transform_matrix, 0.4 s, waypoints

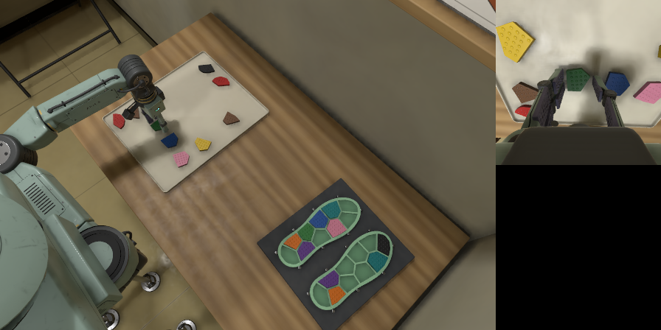R 545 339 30, 0 0 -100, 7 -100 0, 50. Base. Camera 393 -278 962, 27 30 -91, 75 -66 0
matrix: 0.998 0.069 -0.004 0.545 0.069 -0.998 0.001 0.339 -0.004 -0.001 -1.000 0.030; gripper: 0.050
base: 0.000 0.000 0.000

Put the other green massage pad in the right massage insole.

matrix: 0.998 0.063 -0.003 0.545 0.063 -0.998 0.001 0.339 -0.003 -0.001 -1.000 0.027; gripper: 0.034
base: -0.001 0.000 0.000
